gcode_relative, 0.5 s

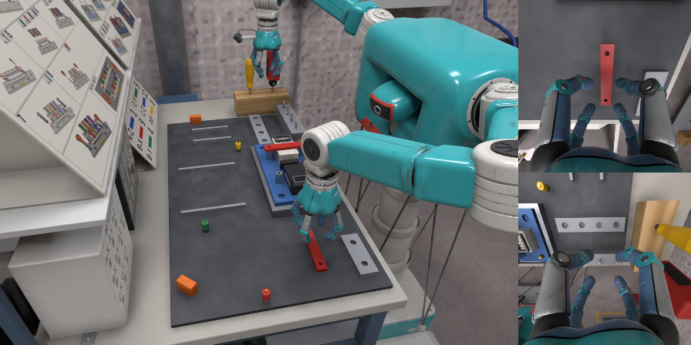R 370 -310 200, 0 0 -100, -72 -70 0, 44, tips 0 -29 123, 29 0 123, 0 29 123, -29 0 123. L 393 259 74, 0 0 -100, -71 -70 0, 44, tips 0 29 123, 28 0 123, 0 -28 123, -28 0 123. Base. Camera 625 780 636, -17 -79 -60, -98 21 1

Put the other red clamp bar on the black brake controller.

T1 G91 G1 X0.0 Y0.0 Z0.0 A0.0 B0.0 C0.0 S27.9
T1 M100 (thumb) 0.0 9.6 -0.9
T1 M100 (index) -9.2 0.0 -0.7
T1 M100 (middle) 0.0 -9.1 -0.8
T1 M100 (ring) 9.9 0.0 -0.7
T2 G91 G1 X-3.3 Y0.7 Z-39.7 A0.0 B0.0 C-0.9 S44.1
